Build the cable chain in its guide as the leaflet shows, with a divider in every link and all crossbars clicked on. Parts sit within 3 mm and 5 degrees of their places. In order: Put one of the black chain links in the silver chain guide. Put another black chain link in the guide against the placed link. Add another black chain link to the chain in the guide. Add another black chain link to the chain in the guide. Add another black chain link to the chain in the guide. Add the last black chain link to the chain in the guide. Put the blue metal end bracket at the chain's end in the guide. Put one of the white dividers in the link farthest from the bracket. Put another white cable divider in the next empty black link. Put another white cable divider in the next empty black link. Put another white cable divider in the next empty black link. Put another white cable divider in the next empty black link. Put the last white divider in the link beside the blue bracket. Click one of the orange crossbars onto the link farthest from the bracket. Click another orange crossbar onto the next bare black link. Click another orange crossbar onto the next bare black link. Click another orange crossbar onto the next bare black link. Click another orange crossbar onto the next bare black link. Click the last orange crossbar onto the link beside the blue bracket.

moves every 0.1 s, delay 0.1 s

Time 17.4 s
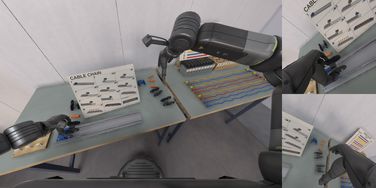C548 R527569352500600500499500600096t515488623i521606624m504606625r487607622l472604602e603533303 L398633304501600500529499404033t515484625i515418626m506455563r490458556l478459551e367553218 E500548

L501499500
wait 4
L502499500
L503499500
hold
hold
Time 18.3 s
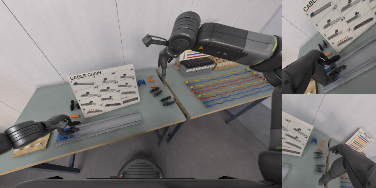C548 R527569352500600500499500600096t515488623i521606624m504606625r487607622l472604602e603533303 L398633304501600500529499404033t515484625i515418626m506455563r490458556l478459551e367553218 E500548

hold
L500504500500499500500
L499508500
L500511500
L501511500
L501511500
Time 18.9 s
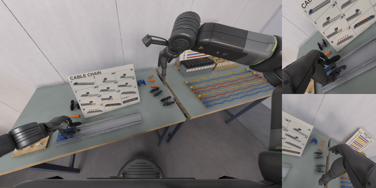C548 R527569352500600500499500600096t515488623i521606624m504606625r487607622l472604602e603533303 L398637304501600500529499404033t515484625i515418626m506455563r490458556l478459551e366554221 E500548

L501512500
L501512500
L501512499
L500511499
L501510500
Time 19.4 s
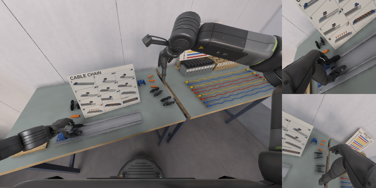C548 R527569352500600500499500600096t515488623i521606624m504606625r487607622l472604602e603533303 L398643304501600500530499404033t515484625i515418626m506455563r490458556l478459551e366554225 E500548

L501507500
L501505500
Lt502467491r500499500
L502500500
hold
